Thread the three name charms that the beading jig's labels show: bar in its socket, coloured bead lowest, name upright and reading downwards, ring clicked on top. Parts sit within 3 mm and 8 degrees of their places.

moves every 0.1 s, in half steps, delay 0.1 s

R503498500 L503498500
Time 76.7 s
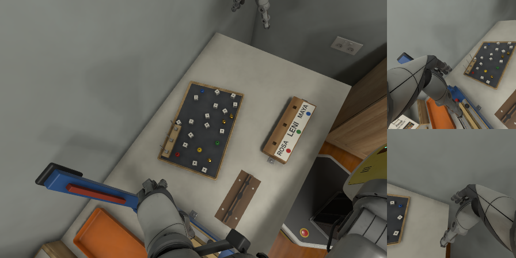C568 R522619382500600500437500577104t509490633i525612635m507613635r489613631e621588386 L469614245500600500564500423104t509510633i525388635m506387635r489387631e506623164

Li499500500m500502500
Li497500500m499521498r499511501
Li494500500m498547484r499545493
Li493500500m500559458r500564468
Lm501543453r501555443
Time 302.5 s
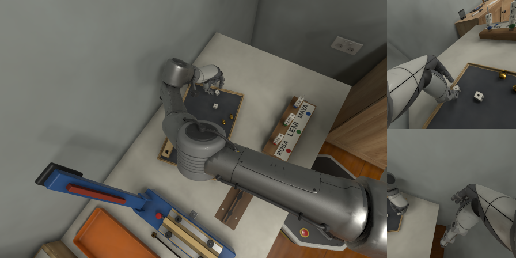C568 R540579381500600500437500577104t509490633i525612635m507613635r489613631e637547392 L494683358516599495420510441014t515470635i516428636m507453581r489456571e485603273

hold
hold
hold
L504496501
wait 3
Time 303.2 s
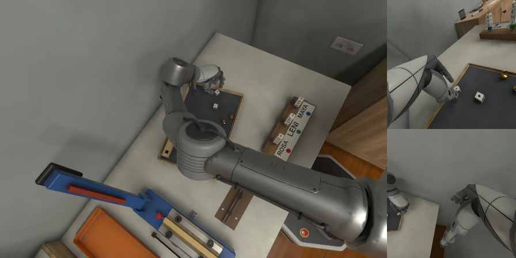C568 R541579381500600500437500577104t509490633i525612635m507613635r489613631e637547392 L494682358516599495420510441014t515470635i516428636m507453581r489456571e485603273

L507502498500502500500t501496500i501506500
L508508499t501494500i501508500
L507516501
L506518499t501495500i500508499
L504514498t501495500i501507500
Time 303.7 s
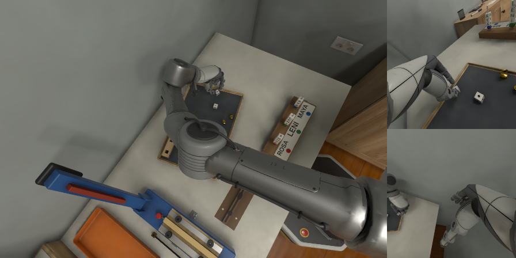C568 R541579381500600500437500577104t509490633i525612635m507613635r489613631e637547392 L495685359516599494419510442005t516465635i517435636m507453581r489456571e486605274

L503510500t501495500i500505500
Lt501496498i501505498m500500499r500500499
L503504497t501492497i502510496m500500497r500500497
Lt501492497i502509496m500500496
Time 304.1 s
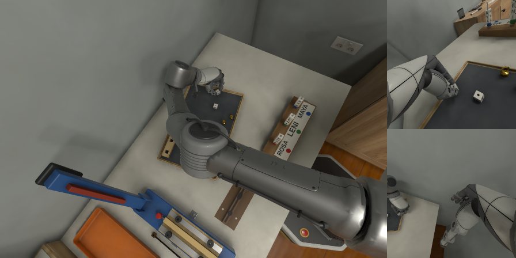C568 R541579381500600500437500577104t509490633i525612635m507613635r489613631e637547392 L495687359516599494419510442004t516465635i517437637m507453580r489456571e486606274

Li501508497r500500497
Lt501492498m500500497r500500497
Lt501492498m500500497r500500497
hold
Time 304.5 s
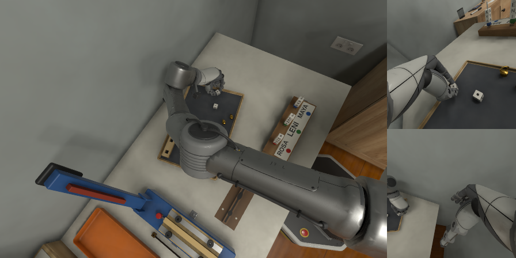C568 R541579381500600500437500577104t509490633i525612635m507613635r489613631e637547392 L495687359516599494419510442004t516465634i517437636m507453576r489456567e486606274

L501492498t501492498m500500497r500499497
L503482500500502500500
L508464496500510500500t501492498m500500497r500499497
L518452494500520500500
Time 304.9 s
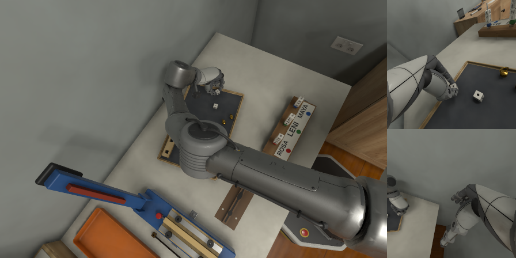C568 R540579381500600500437500577104t509490633i525612635m507613635r489613631e637547392 L495685359516598494418510443004t516465634i517437636m507453573r489455564e486604274

L541444487500526500500t501492498m500499497r500499498
L563444479500530500500
L575448474500532500500
L585458471498534499500
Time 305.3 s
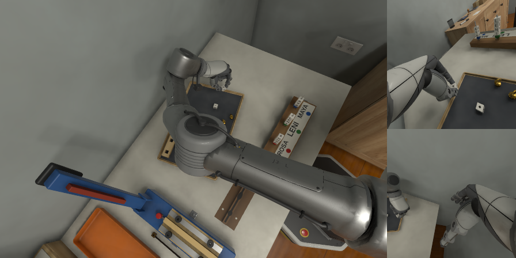C568 R541579381500600500437500577104t509490633i525612635m507613635r489613631e637547392 L505673355514599492409510461004t516465634i517437636m507452570r489454562e485594274

L588464471498534499500
L586466470498532499500
L586466470498532499500
L589466469498532499500e512470523
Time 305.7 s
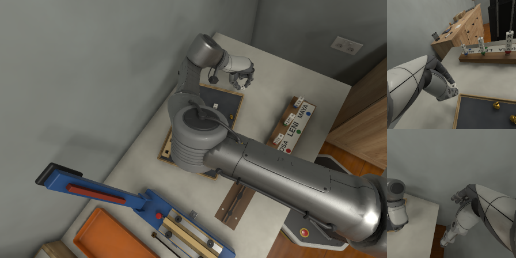C568 R541579381500600500437500577104t509490633i525612635m507613635r489613631e637547392 L523666349512599488402510485004t516465634i517437636m507452570r489454561e486588276

L589466469500532500500
L589466469498532499500
L589466469498534499500
L588468471498534499500
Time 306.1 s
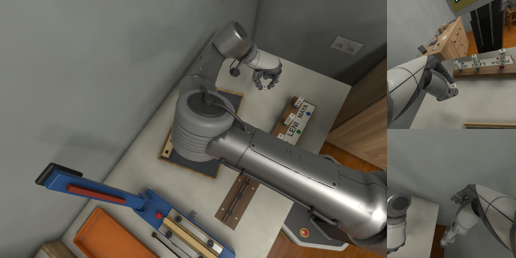C568 R541579381500600500437500577104t509490633i525612635m507613635r489613631e636547392 L542659343508599486401510509004t516465634i517437636m507452570r489454561e489581282

L589470469498532499500
L588474468500532500500
L581484470500532500500
L569498476498532499500
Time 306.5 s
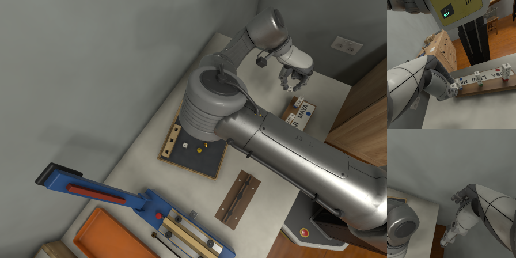C568 R541579381500600500437500577104t509490633i525612635m507613635r489613631e636547392 L561653336504599484406509533004t516465634i517437636m507452570r489454561e495577290

L545510485498528499500
L523516490498522499500
L509512495500512500500
L503504497500504500500
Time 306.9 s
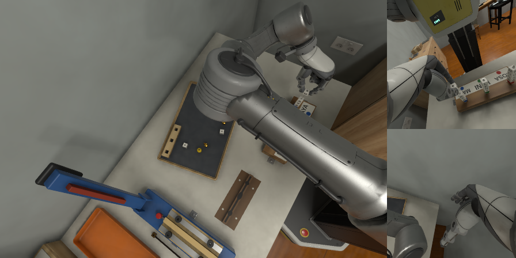C568 R541579381500600500437500577104t509490633i525612635m507613635r489613631e636547392 L569655334501598483414510551004t516465634i517437636m507452570r489454561e500579297

hold
L500498497
hold
hold
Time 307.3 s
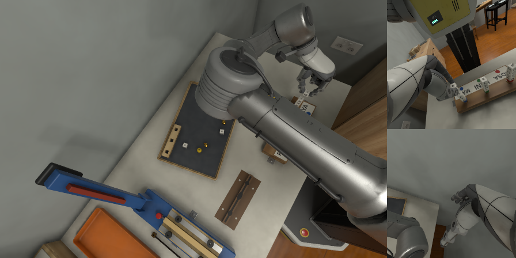C568 R541579381500600500437500577104t509490633i525612635m507613635r489613631e637547392 L569656334501599483415510551004t516465634i517437636m507452570r489454561e500579297

hold
hold
hold
L500500497
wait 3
L500504500
L500510500500498500500
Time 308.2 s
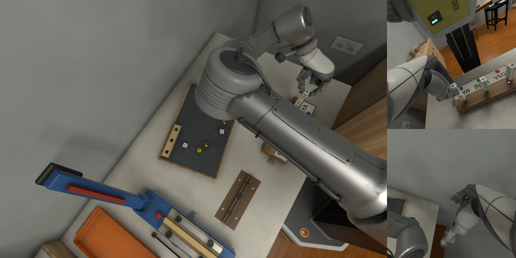C568 R541579381500600500437500577104t509490633i525612635m507613635r489613631e637547392 L569656334501599483415510551004t516465634i517437636m507452570r489454561e500579297

L500514500
L501512498
hold
hold
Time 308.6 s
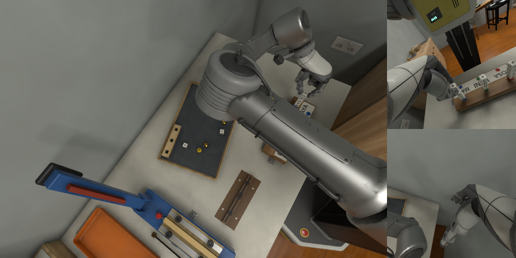C568 R541579381500600500437500577104t509490633i525612635m507613635r489613631e637547392 L569659334501598483414510550004t516465634i517437636m507452570r489454561e500581297

hold
hold
hold
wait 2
L501514498t500496499i500504499
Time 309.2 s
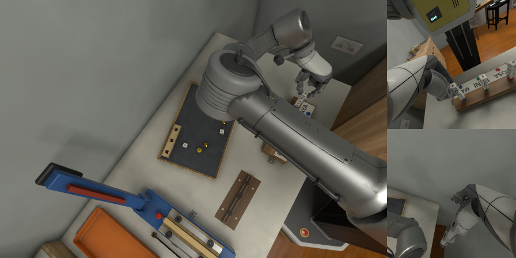C568 R541579381500600500437500577104t509490633i525612635m507613635r489613631e637547392 L569659334501598483414510550004t516465634i517437636m507452570r489454561e500581297

L501526498t500499500i500501500
L500524497t500501500i500499500
L500514497t500501500
L501506498t500501500i500499500
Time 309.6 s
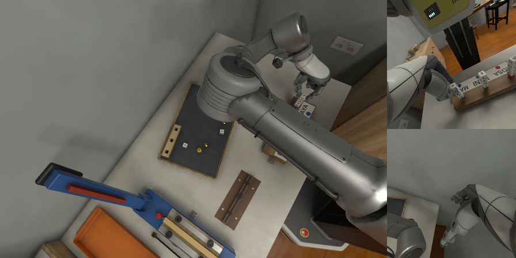C568 R541579381500600500437500577104t509490633i525612635m507613635r489613631e637547392 L569663334501598482414510550006t516466635i517436636m507452570r489454561e500584298

Lt500501500i500499500
Lt499505500i499494500m500500501
Lt499506499i499493499m500499503r500501505
Lt499504500m500499505r500501506
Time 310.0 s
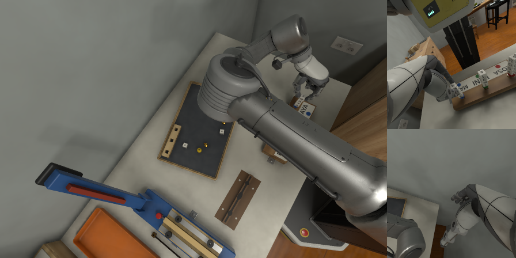C568 R541579381500600500437500577104t509490633i525612635m507613635r489613631e637547392 L569664334501598483414510550011t515469635i517433636m507452570r489454561e500584298

Lt500500499i500497500m500501507r500501506
L500496497t500498500m499502508r500501506
L500482497t501493499i501505499m499501504r500501503
L497464497502498501500t500498500i500501500m500500503r500501503
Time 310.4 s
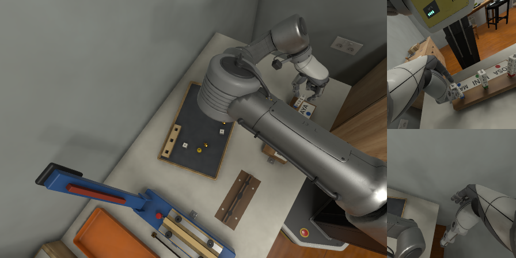C568 R541579381500600500437500577104t509490633i525612635m507613635r489613631e637547392 L569663334501598483414510550014t515470634i517428636m507453579r489456570e500584298

L483448496502490501500t500498500i500503500m500500501
L465444495503480500500t500496499i500505499m500500499r500500499e472462459
L439472492504472501500t500501500i500501500m500500501r500500501
L421506490505468504500
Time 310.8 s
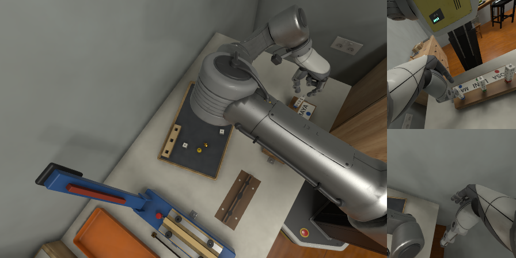C568 R541578381500600500436500577104t509490633i525612635m507613635r489613631e637547392 L563653334502599485409508541007t516466634i517433635m507453579r489457570e494576288

L414524492505466504500i499497501m500500501r500500501
L414528492505466504500
L416532489505466504500
L418532490506466505500
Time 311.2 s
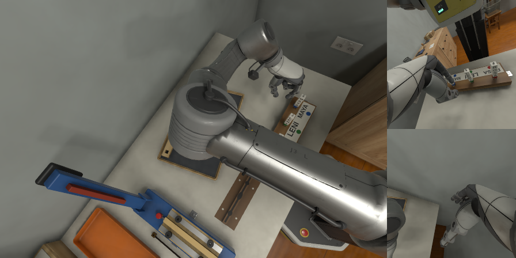C568 R540579381500600500437500577104t509490633i525612635m507613635r489613631e637547392 L544659332503599489402505517011t515468634i516430636m507453580r489457572e485578273

L418532493506466505500
L418530493507466503500
L418532493507466503500
L419534491505468504500
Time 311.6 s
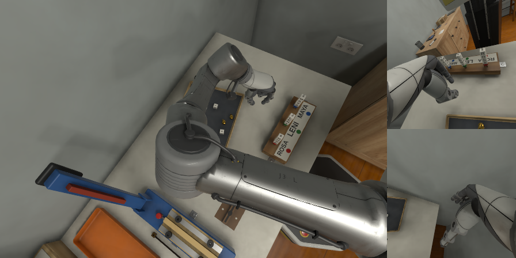C568 R541579381500600500437500577104t509490633i525612635m507613635r489613631e637547392 L526666331503600494400502491011t515469634i516430636m507453580r489457571e480582258

L425536491505466504500
L437538492506466505500
L457536496506470505500
L480530496505476504500
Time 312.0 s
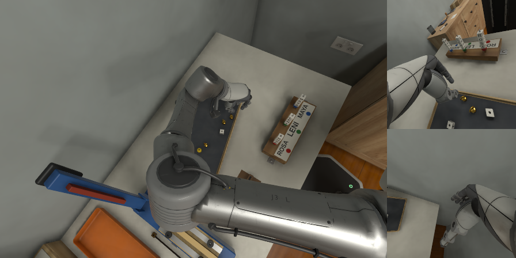C568 R540579381500600500437500577104t509490633i525612635m507613635r489613631e637547392 L510675329501600499406501466011t515469634i516430636m507453580r489457571e477586249

L496516499
L503504500502496501500
hold
L503498500
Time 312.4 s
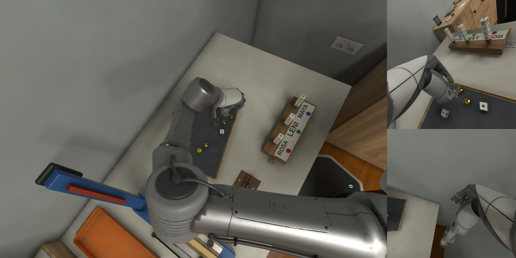C568 R540579381500600500437500577104t509490633i525612635m507613635r489613631e637547392 L508678329500600500409500458011t515469634i516430636m507453580r489457571e477587247

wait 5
L504496501
hold
hold
hold
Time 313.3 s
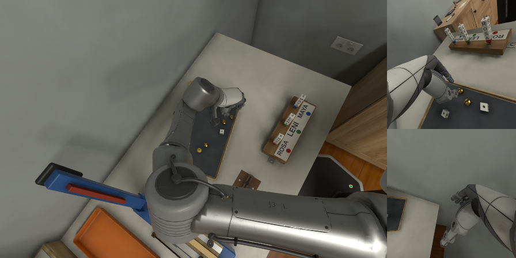C568 R540579381500600500437500577104t509490633i525612635m507613635r489613631e636547392 L509678329500600500409500458011t515469634i516430636m507453580r489457571e477587247

L504522501500506500500t500497501i500505500
L506544502500512500500t501496501i501506500
L504538501t501496500i501506500
L503518500t501494500i501506500
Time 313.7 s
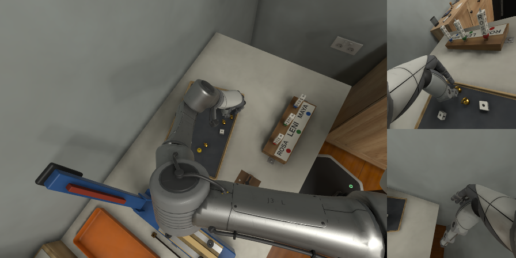C568 R540579381500600500437500577104t509490633i525612635m507613635r489613631e637547392 L509684330501600500407501463005t516465635i517436636m507453580r489457571e478592250

Lt501494500i501506500
Li501506500
Lt501495500i501506500
Lt501495500
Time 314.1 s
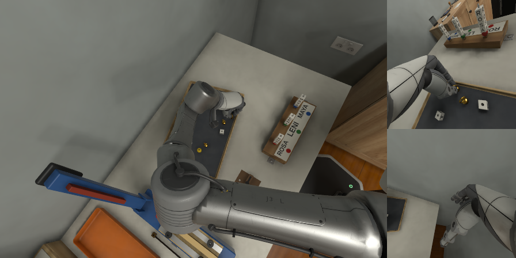C568 R541578381500600500437500577104t509490633i525612635m507613635r489613631e637547392 L509685330500600500407500463000t517459635i518442636m507453580r489457571e478593250

Lt501495500i500503499
Lt500495498i500506498m500500499r500500499
Lm500500497r500500497
Lm500500496
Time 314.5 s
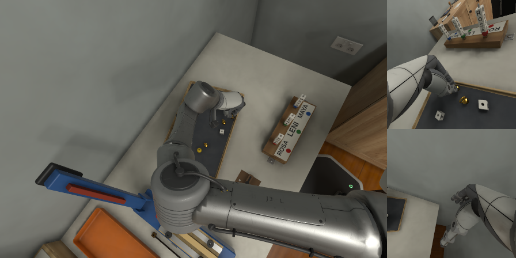C568 R540579381500600500437500577104t509490633i525612635m507613635r489613631e637547392 L509685330500600500407500463000t517459635i518446635m507453579r489457570e478593250

Lr500500497
L503492500i500502499m500500497r500499497
L503482500499502502500
L505466497499510502500
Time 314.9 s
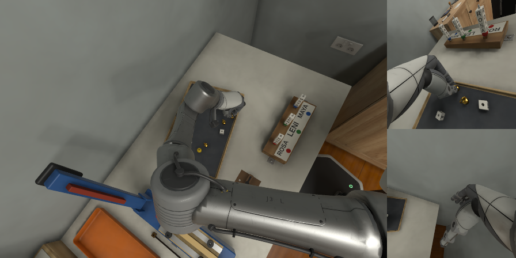C568 R540579381500600500437500577104t509490633i525612635m507613635r489613631e637547392 L509684330500600500407500464000t517459635i518447635m507453575r489456566e478591250

L512452492500518500500e501468506
L524440481501524498500
L538434469498528499500
L549438462498532499500
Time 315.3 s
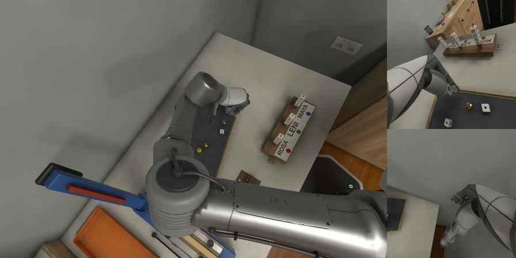C568 R540579381500600500437500577104t509490633i525612635m507613635r489613631e637547392 L514672326500600500402500480000t517459635i518448635m507453574r489456566e478583249

L552446458498532499500
L555450455498532499500
L556450453498530499500
L559452453498530499500
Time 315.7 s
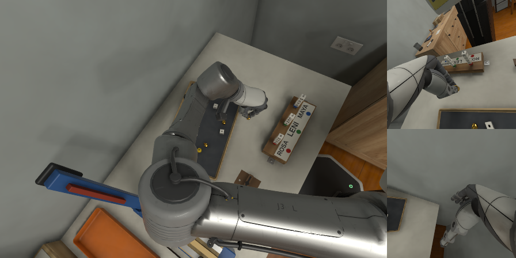C568 R540579381500600500437500577104t509490633i525612635m507613635r489613631e636547392 L525661316501600500400501503000t517459635i518448635m507453574r489456566e478576246

L559454453498532499500
L560458451498532499500
L562464450498532499500
L560478451500530497500e506486515
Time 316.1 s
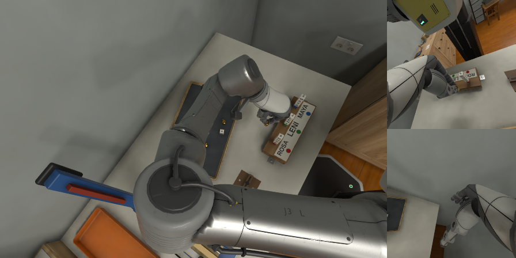C568 R540579381500600500437500577104t509490633i525612635m507613635r489613631e636547392 L538652306501600500404501527000t517459635i518448635m507453574r489456566e479570246

L555494455497530497500
L538508469497528497500
L520516485498522499500
L509512495498512499500
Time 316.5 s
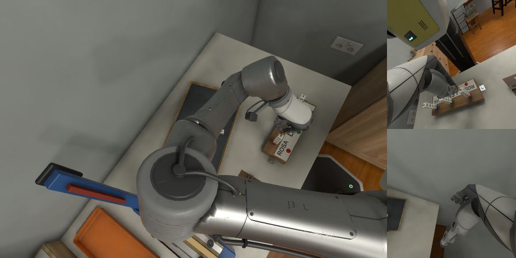C568 R541578381500600500437500577104t509490633i525612635m507613635r489613631e636547392 L546653299502600499411502546000t517459635i518448635m507453574r489456566e480570251

hold
hold
hold
L501500498
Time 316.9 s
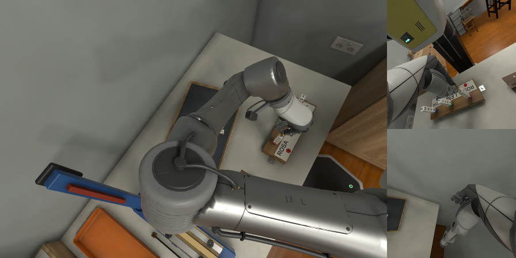C568 R541578381500600500437500577104t509490633i525612635m507613635r489613631e636547392 L546653299502600498412503547000t517459635i518448635m507453574r489456566e480571252

hold
hold
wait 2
L503502500
L503506500500500503500
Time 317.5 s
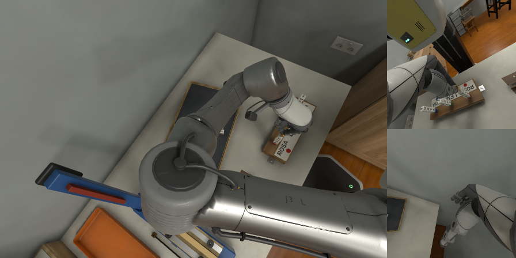C568 R541579381500600500437500577104t509490633i525612635m507613635r489613631e636547392 L546654299502600498412503547000t517459635i518448635m507453574r489456566e480571252

L503510500
L503510500499500502500
L501506498
hold
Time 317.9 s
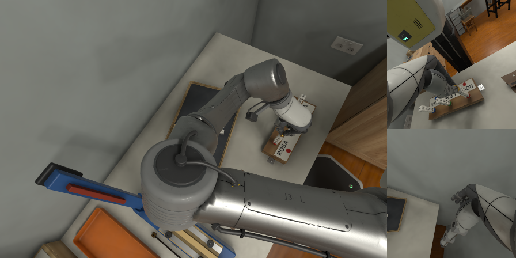C568 R541579381500600500437500577104t509490633i525612635m507613635r489613631e636547392 L546656299501600498412502547000t517459635i518448635m507453574r489456566e480572253

hold
hold
hold
L503506500
L503514500
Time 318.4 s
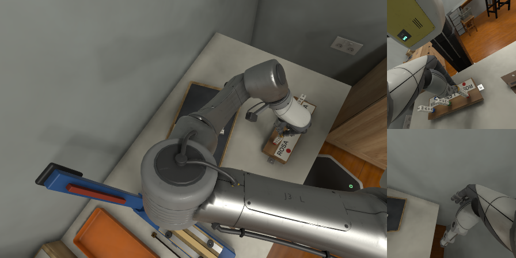C568 R541579381500600500437500577104t509490633i525612635m507613635r489613631e636547392 L546656299501600498412502547000t517459635i518448635m507453574r489456566e480572253

L501518498
L501518498
L501516498
L501512498
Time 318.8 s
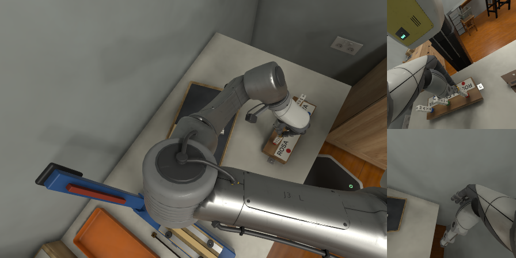C568 R541578381500600500437500577104t509490633i525612635m507613635r489613631e636547392 L546658299501600498412502547000t517460635i519448634m507453574r489456566e480573254

hold
hold
L501500498t500495499i500501500m500500499r500500499
L501490498t500498500m500500499r500500499
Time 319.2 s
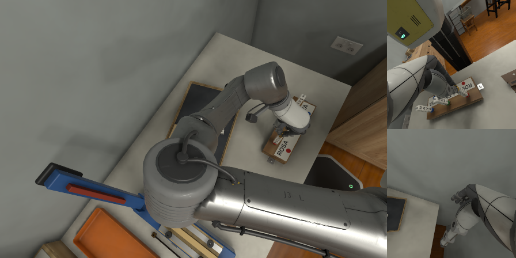C568 R541579381500600500437500577104t509490633i525612635m507613635r489613631e636547392 L546658299501600498412501547000t517460635i519448634m507453574r489456566e480573254

L503490497t500501500i500499500m500500501r500500501
Lm500500501r500500501
Li500499500
Lt500500499i499497501
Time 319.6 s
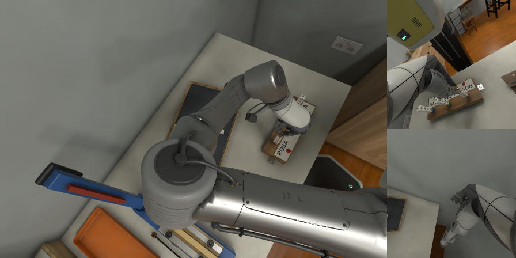C568 R540578381500600500437500577104t509490633i525612635m507613635r489613631e636547392 L546657299501600498412502547000t516463635i519449634m507453575r489456566e480573253

Lt500502499i499494502
Lt499505499i498488502m500500501r500500501
Lt499509499i498485500m500500503r500501503
Lt498509500i498486500m500500504r500501504
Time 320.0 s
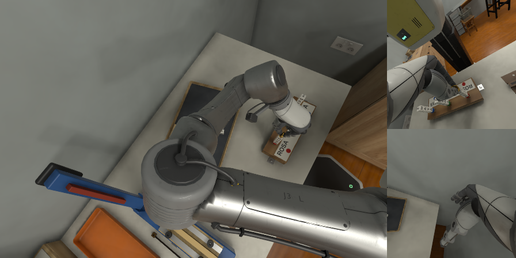C568 R540579381500600500437500577104t509490633i525612635m507613635r489613631e636547392 L546657299501600498412502547004t516467634i517440637m507453576r489456567e480573253

Lt499505500m500500504
Lt500501501r500500502
L503498500t500498500i500498500
L503484500t500497500
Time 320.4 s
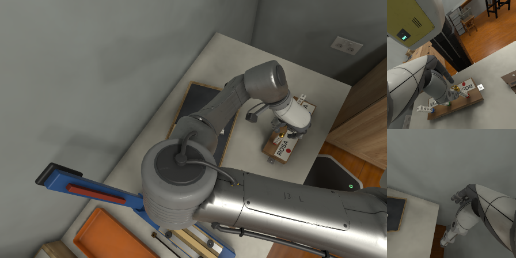C568 R541578381500600500437500577104t509490633i525612635m507613635r489613631e636547392 L546657299501600498412502547013t515471634i516431636m507453580r489456571e480573253

L500466500
L492454504500492500500t500498500
L484450510500482500500
L471470517500474500500
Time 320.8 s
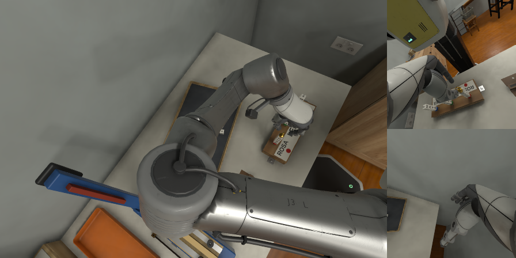C568 R541579381500600500437500577104t509490633i525612635m507613635r489613631e636547392 L544648300501600498409502541011t515469634i517431636m507453580r489456571e480568248

L457496524500468500500
L449516528500466500500
L449524528500466503500e497510482
L453528526500466503500e497510485
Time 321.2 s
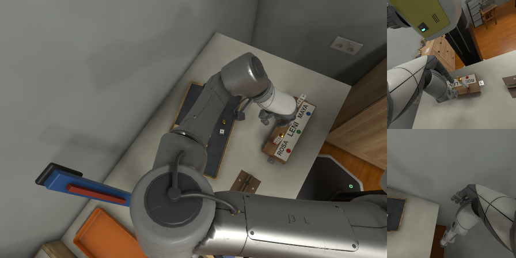C568 R540579381500600500437500577104t509490633i525612635m507613635r489613631e636547392 L533650306501600498402502517011t515468634i517431636m507453580r489456571e479569242

L457528527502466501500e496514486
L456530526502466501500
L456532526502466501500
L456532526503466503500
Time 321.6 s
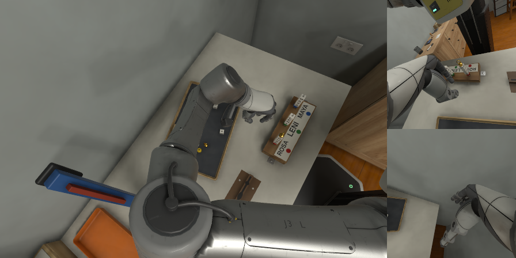C568 R541578381500600500437500577104t509490633i525612635m507613635r489613631e636547392 L523657312502600498400502491011t515468634i517431636m507453580r489456571e478573239

L457532524502466504500
L457530524500466503500
L456530526502464501500
L456532526502464501500
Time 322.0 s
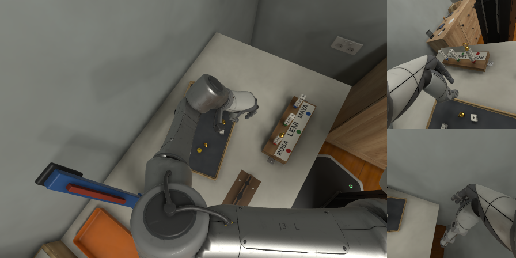C568 R540579381500600500437500577104t509490633i525612635m507613635r489613631e636547392 L512664317501600499406501465011t515468634i517431636m507453580r489456571e477577237

L457534524502466501500
L460536524502466501500
L464540522503466503500
L476538517503470503500
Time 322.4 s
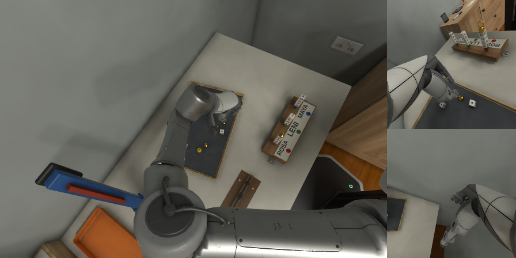C568 R540579381500600500437500577104t509490633i525612635m507613635r489613631e636547392 L503673323501600499418500442011t515468634i517431636m507453580r489456571e477582236

L487532510502474501500
L497520503500484503500
hold
hold
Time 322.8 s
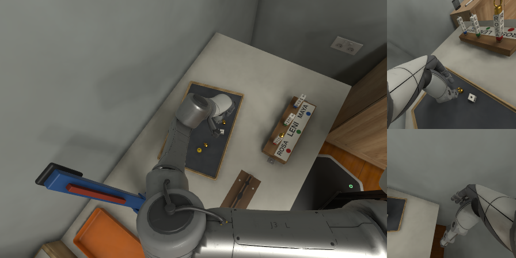C568 R540579381500600500437500577104t509490633i525612635m507613635r489613631e636547392 L500678324500600500426500432011t515468634i517431636m507453580r489456571e477584236

hold
hold
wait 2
L504522501500506500500t500498500i500503500
L503544503500510500500t501495500i501506500
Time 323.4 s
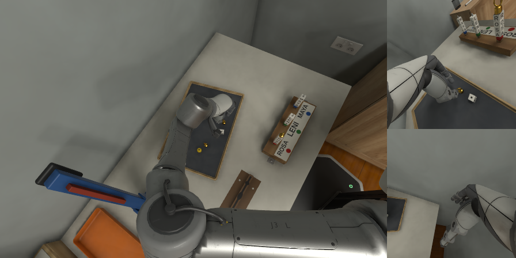C568 R541578381500600500437500577104t509490633i525612635m507613635r489613631e636547392 L501680324500600500425500434010t515468634i517431636m507453580r489456571e476585237

L503538503500508500500
L503518500t501496500i501506500
L503504497500500500500t501496500i500506500
Lt501496500i500506500
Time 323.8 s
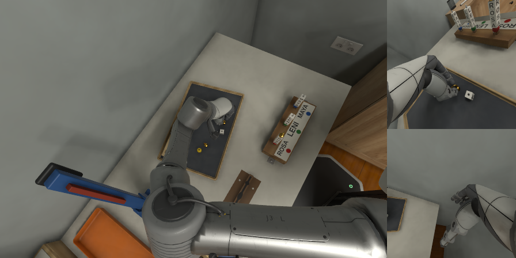C568 R540579381500600500437500577104t509490633i525612635m507613635r489613631e636547392 L501685324500600500423500436001t516463634i518438636m507453580r489456571e476590238

Lt500496500i500506500
Lt501496500i501505499
Lt501496500
Lt500496500
